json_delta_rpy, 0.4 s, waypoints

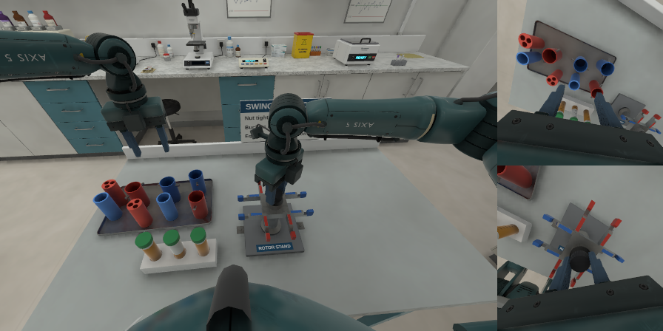R 402 -92 160, 0 0 -100, 69 -72 0, 33. L 509 212 235, 0 0 -100, 22 -98 0, 57. Base. Camera 113 -6 521, 74 -5 -67, -7 -100 0

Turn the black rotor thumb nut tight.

{"right": {"position": {"x": -0.2, "y": 0.0, "z": -0.1}, "rotation": {"roll": 0.0, "pitch": 0.0, "yaw": -56.7}, "grip": 0.28}, "left": {"position": {"x": 0.1, "y": -0.1, "z": 0.3}}}
